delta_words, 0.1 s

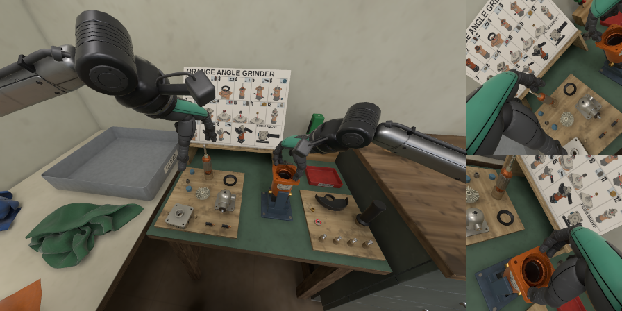R 159 328 333, 2 100 2, -45 -1 89, 58, tips 15 10 125, 24 83 125, 6 83 126, -10 41 60, -22 39 55. L -81 221 286, -1 100 0, -40 0 -92, 96, tips 15 12 123, 24 -105 124, 6 -106 125, -10 -40 67, -22 -39 60. Base. Head 0 31. Camera 517, 0 64 77, 100 0 0

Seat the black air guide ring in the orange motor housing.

R right 0 open 2t500499500i500501500m500501500r500499504l501501503 L right 0t500500500i500500500m500500500r500500500l500500500 B500500500
